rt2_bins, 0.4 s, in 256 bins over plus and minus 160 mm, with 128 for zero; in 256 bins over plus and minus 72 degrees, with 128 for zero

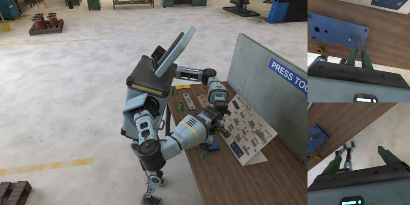R 345 -350 317, 0 1 -100, 0 -100 -1, 110. L 423 -55 162, 0 0 -100, 38 -93 0, 17. Base. Camera 250 -1042 1087, -18 78 -60, 97 23 0

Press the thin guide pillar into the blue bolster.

0 128 128 128 128 128 128 0 128 128 120 128 128 128 255 128 128 128
